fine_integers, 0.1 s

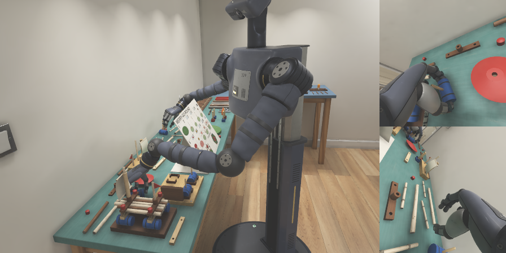R 288 -622 92, 47 -3 -88, 76 53 39, 38, tips 15 21 125, 23 73 126, 6 73 125, -10 40 66, -21 39 60. L 583 -53 25, 0 0 -100, -99 16 0, 55, tips 15 -11 124, 24 -80 125, 6 -81 125, -10 -40 66, -22 -39 60. Base. Camera 637 893 620, -29 -90 -33, -94 33 -7
28795,-62206,9190,13139,23399,2951,3753,1534,2051,12483,2322,7325,12589,647,7283,12537,-975,4030,6604,-2141,3899,5953,58262,-5268,2536,20383,-23902,47,5474,1532,-1075,12427,2361,-7953,12543,580,-8145,12538,-987,-4027,6583,-2156,-3904,5973,0,0,0

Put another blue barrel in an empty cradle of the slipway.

28792,-62195,9197,13138,23398,2949,3743,1546,2046,12481,2320,7382,12587,654,7342,12577,-978,4029,6564,-2122,3899,5954,58269,-5261,2549,20385,-23902,50,3681,1632,-2975,12227,2361,-7453,12443,580,-7345,12338,-987,-4027,6283,-2056,-3904,5773,-1,-1,4
